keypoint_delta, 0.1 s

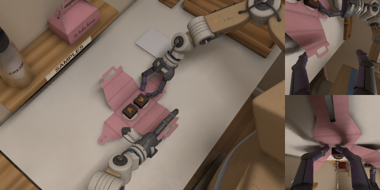R 30 987 500, -53 74 -41, 61 0 -79, 14, tips 0 -16 146, 0 15 146. L 92 896 320, 60 45 67, 29 -89 34, 126, tips 0 74 146, 0 -73 147. Base. Camera 1003, 1 90 44, 100 -2 0

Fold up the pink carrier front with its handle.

R501505499496501505505501493t500499501i500507502 L490481513473508522507502489t500500500i500502501 B500500500
